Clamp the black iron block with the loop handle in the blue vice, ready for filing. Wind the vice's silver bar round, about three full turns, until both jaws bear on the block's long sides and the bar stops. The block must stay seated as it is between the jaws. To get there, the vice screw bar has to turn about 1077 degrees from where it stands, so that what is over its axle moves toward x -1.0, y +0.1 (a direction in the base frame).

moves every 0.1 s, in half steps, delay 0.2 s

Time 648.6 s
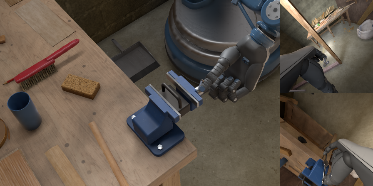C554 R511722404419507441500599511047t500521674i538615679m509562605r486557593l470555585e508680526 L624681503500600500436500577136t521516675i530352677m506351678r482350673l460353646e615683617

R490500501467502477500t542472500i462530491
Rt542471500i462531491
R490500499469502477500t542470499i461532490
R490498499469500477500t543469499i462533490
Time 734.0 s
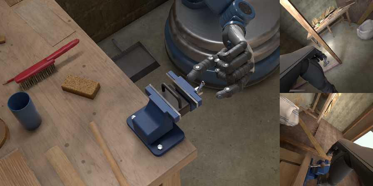C554 R517723409423499437562481424058t521512677i521621678m509562605r486557593l470555585e490681556 L624681503500600501436500577136t521516675i530352677m506351678r482350673l460353646e615683617

R500494502528500521500
R500496502530500521500
R500496502530500521500
R500496504530500521500e527506509
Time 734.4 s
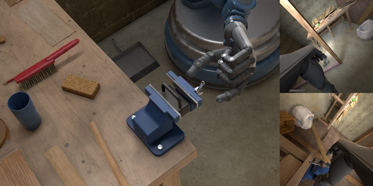C554 R517722409423500437563508423058t521512677i521621678m509562605r486557593l470555585e489681558 L624681503500600501436500577136t521516675i530352677m506351678r482350673l460353646e615683617

R500496502530500521500
R502496502530500521500
R500496500530500521500
R500496502530502521500
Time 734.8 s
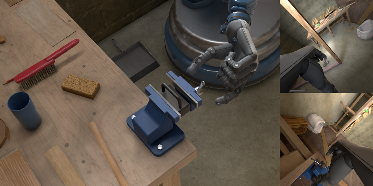C554 R517722409422501437560535428058t521512677i521621678m509562605r486557593l470555585e493682560 L624681503500600500436500577136t521516675i530352677m506351678r482350673l460353646e615683617

R500496502530502521500
R500496502530500521500
R500494502530500521500
R500496502530502521500
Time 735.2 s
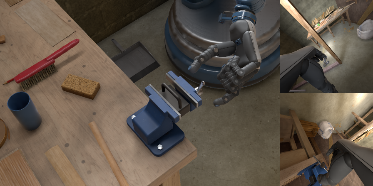C554 R517723409422503437552559438058t521512677i521621678m509562605r486557593l470555585e494682556 L624681503500600500436500577136t521516675i530352677m506351678r482350673l460353646e615683617

R502496502530502521500
R502496500530502521500 L500498502
R500496502530504521500
R500496500528504521500
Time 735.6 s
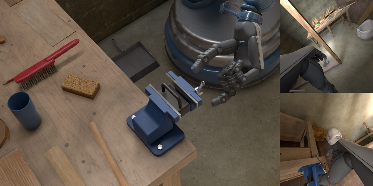C554 R518722409422504438541579454058t521512677i521621678m509562605r486557593l470555585e495682549 L624681503500600500436500577136t521516675i530352677m506351678r482350673l460353646e615683617

R500498502530502521500
R500498502531502523500
R500496502530502521500
R500496500528504521500
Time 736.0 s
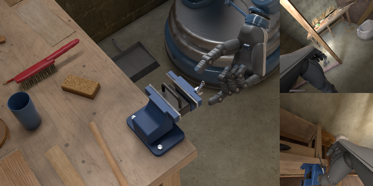C554 R517722409421504439526592472058t521512677i521621678m509562605r486557593l470555585e499681541 L624681503500600500436500577136t521516675i530352677m506351678r482350673l460353646e615683617

R500496500528502521500
R500496502531502523500e536498460
R500496502531502523500
R502496502528502521500
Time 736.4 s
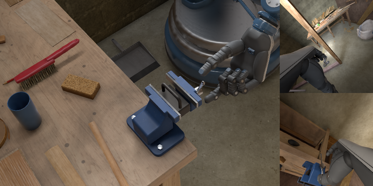C554 R518722409420504440510599493058t521512677i521621678m509562605r486557593l470555585e503681532 L624681503500600500436500577136t521516675i530352677m506351678r482350673l460353646e615683617

R500496502528502521500
R500498502530504521500
R500496500529502523500
R500496500529502523500
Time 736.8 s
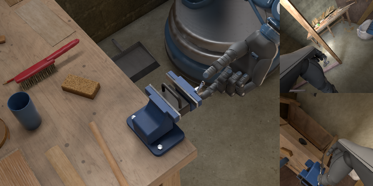C554 R517722409420504441493599515058t521512677i521621678m509562605r486557593l470555585e509680525 L624681503500600500436500577136t521516675i530352677m506351678r482350673l460353646e615683617

R500498502528502521500
R500496502530502521500
R500496502530502521500
R500496502528502521500
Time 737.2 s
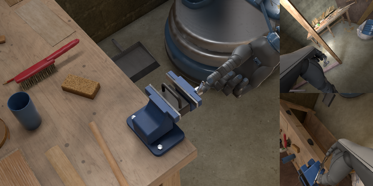C554 R517722409419503442477590536058t521512677i521621678m509562605r486557593l470555585e514678517 L624681503500600500436500577136t521516675i530352677m506351678r482350673l460353646e615683617

R502498502524502520500
R500498502515502510500
hold
hold
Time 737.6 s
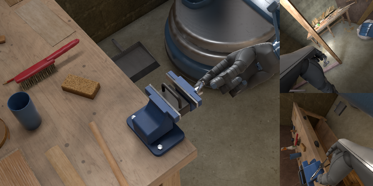C554 R517722409418502443464576554058t521512677i521621678m509562605r486557593l470555585e518675510 L624681503500600500436500577136t521516675i530352677m506351678r482350673l460353646e615683617

hold
R489498493
R478498484502502498500
R472496481
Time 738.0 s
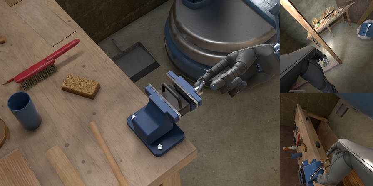C554 R517722409418503443464574556058t521512677i521621678m509562605r486557593l470555585e519675509 L624681503500600500436500577136t521516675i530352677m506351678r482350673l460353646e615683617

R474494483502502496500
R478494486497502494500
R485494492493502493500
R494496499487500489500
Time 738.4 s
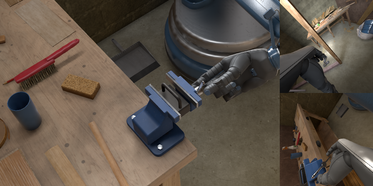C554 R512722405417504445466574557058t521512677i521621678m509562605r486557593l470555585e517673506 L624681503500600501436500577136t521516675i530352677m506351678r482350673l460353646e615683617

R498496502480498486500
R500496502478498484500
R498498504478500486500
R500498502481500488500
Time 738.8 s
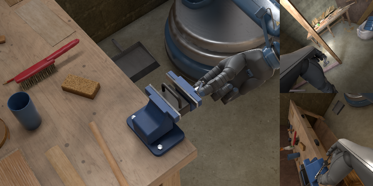C554 R510722404417506445472582551058t521512676i521621678m509562605r486557593l470555585e514674508 L624681503500600501436500577136t521516675i530352677m506351678r482350673l460353646e615683617

R498498502485500490500
R500496502485500490500t504501500
R500496500485498490500t506501501
R500498500485498490500t509501501i497501500
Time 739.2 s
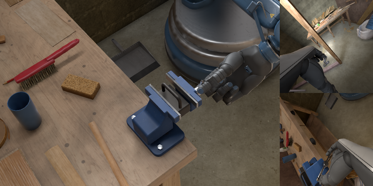C554 R510722404417506444480590540059t517511676i523621678m509562605r486557593l470555585e512676512 L624681503500600501436500577136t521516675i530352677m506351678r482350673l460353646e615683617

R500498500483500488500t511501501e496508521
R500496498478500486500t514501501
R500496498478500486500t517501501i493502499
R500496498476498484500t521501501i491502499
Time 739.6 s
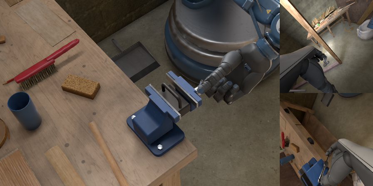C554 R510722404418507444485593534058t512511676i526620679m509562605r486557593l470555585e510677515 L624681503500600500436500577136t521516675i530352677m506351678r482350673l460353646e615683617

R500496496474498483500t524500501i489503498
R500496496472500481500t527500501
R499496494470500479500t530500501i487504498
R500498496467500477500t532499502i487509499
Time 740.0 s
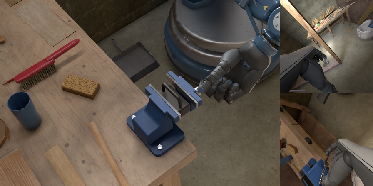C554 R510722404418507443489595528056t507513675i528619679m509562605r486557593l470555585e509678518 L624681503500600500436500577136t521516675i530352677m506351678r482350673l460353646e615683617

R500498496465498478500t534498502i485511499
R499498494463498476500i484512499
R499498492461500474500i483514498
R499498492459500472500t542497501i482515497
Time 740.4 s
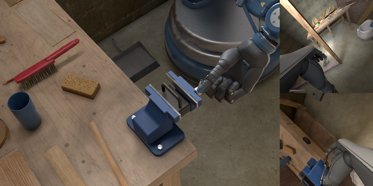C554 R510722405418507443493597522051t503516675i528614679m509562605r486557593l470555585e507678520 L624681503500600500436500577136t521516675i530352677m506351678r482350673l460353646e615683617

R499498490457500470500i479516496
R499498492457498470500t545495501i477517495
R497498492455500471500i473519495
R495498494455500471500t545492501i469519494
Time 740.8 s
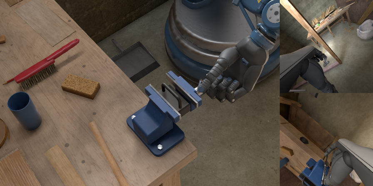C554 R510722404419508442498599515049t501517674i532613679m509562605r486557593l470555585e506679523 L624681503500600500436500577136t521516675i530352677m506351678r482350673l460353646e615683617

R495498494455500471500t545491502i467521494
R496500496459500472500t545489502i465521494
Rt545487502i463522493
R494502497465500478500t545485502i462523493
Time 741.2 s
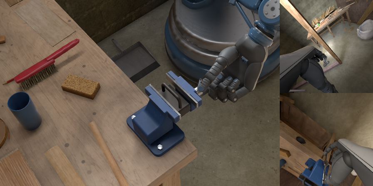C554 R511722404419508442504600507045t500522673i538615679m509562605r486557593l470555585e504679525 L624681503500600500436500577136t521516675i530352677m506351678r482350673l460353646e615683617

Rt545484502i462523493
Rt545482501i462524492
Rt545481501i462525492
Rt545480502i462526492
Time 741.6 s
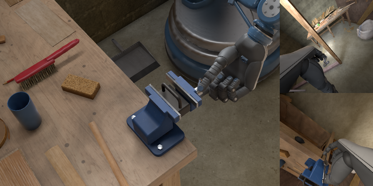C554 R511722404419508441506600505045t500522674i540615679m509562605r486557593l470555585e504679526 L624681503500600500436500577136t521516675i530352677m506351678r482350673l460353646e615683617

R494502499465500478500t544479501i461527492
Rt544478501i461528492
R492500499t545477501
R492500499465502478500t545476501i461530491
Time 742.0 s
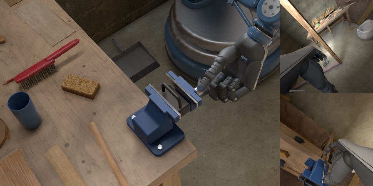C554 R511722404420507441506600504046t501522674i539615679m509562605r486557593l470555585e503680527 L624681503500600500436500577136t521516675i530352677m506351678r482350673l460353646e615683617

Rt545474500
R492500499467500477500t545473500i460531490
R492500499467500477500t545472500i460532490
R492500499465502478500t546471499
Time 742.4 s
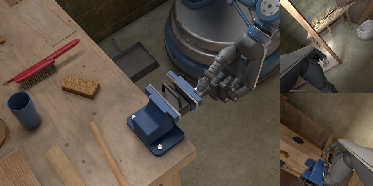C554 R511722404420507441507600502046t500522674i539616679m509562605r486557593l470555585e503680527 L624681503500600500436500577136t521516675i530352677m506351678r482350673l460353646e615683617

R492500499467502477500t546469499i460533490
R490500499467500477500t546468498i460534489
R490500499467500475500t546467498
Rt545466497i459535488
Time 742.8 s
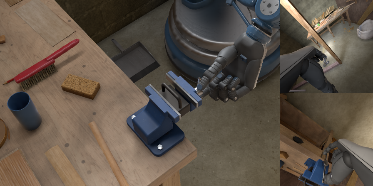C554 R511722404420507441508600500046t500522674i539616679m509562605r486557593l470555585e503680528 L624681503500600500436500577136t521516675i530352677m506351678r482350673l460353646e615683617

R490500499467502477500t545465497i459536488
R490498501467502477500t545464497
R490498501467502477500t546464496i460538487
R490498499467502477500t546465497
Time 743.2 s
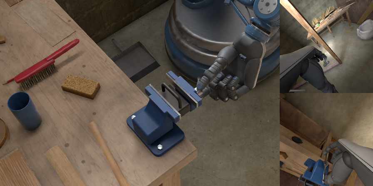C554 R511722404420507440509600499046t499521675i539616679m509562605r486557593l470555585e502680529 L624681503500600500436500577136t521516675i530352677m506351678r482350673l460353646e615683617

R492498499467502477500t545466497
R492496499467502477500t542468498i461539488
R492498501467502475500t543470498
Rt539472499
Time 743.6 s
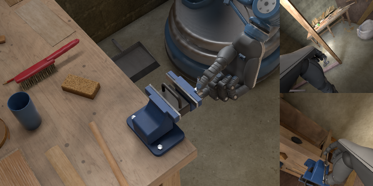C554 R511722404420507440510599497047t498521674i537616679m509562605r486557593l470555585e501680530 L624681503500600501436500577136t521516675i530352677m506351678r482350673l460353646e615683617

R492498499467502477500t541472498
R492500499t538474499
Rt539473499
R492500499468500479500t534474500
